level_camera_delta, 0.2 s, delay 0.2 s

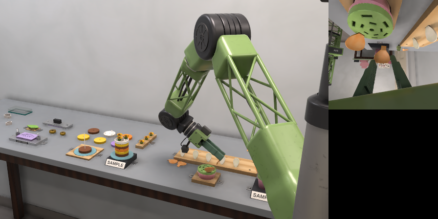R 227 602 1236, 76 55 -35, 26 24 93, 37. Base. Camera 695, 1 32 95, 100 -2 0

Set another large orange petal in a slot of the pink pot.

R486509489488491494499 B500500500
